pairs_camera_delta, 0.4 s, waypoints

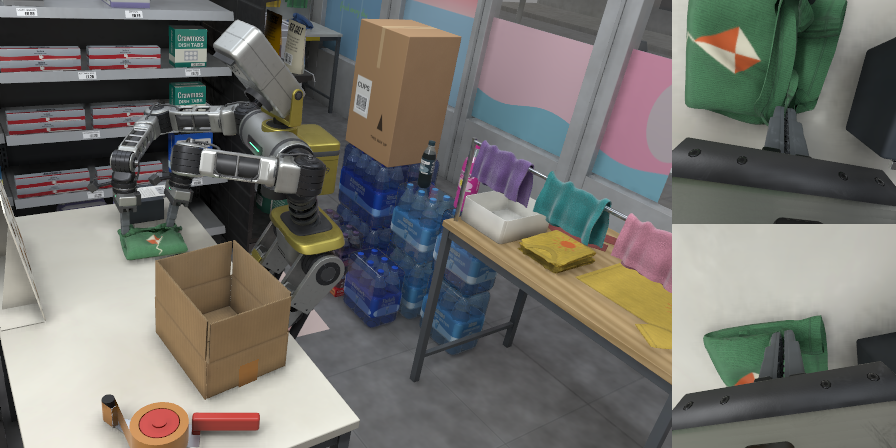R -623 16 1809, -10 93 36, -47 -36 80, 4. L -509 -4 1877, -29 92 25, -47 -36 80, 3. Base. Camera 956, 12 -88 -46

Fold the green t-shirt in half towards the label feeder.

R: position x=+0 y=+0 z=-1 rotation rx=+0.1 ry=+0.0 rz=+0.1 grip=+2 | L: position x=+0 y=+0 z=+0 rotation rx=+0.2 ry=+0.0 rz=+0.1 grip=+2 | base forward=+0 left=+0 turn_left=+0.0
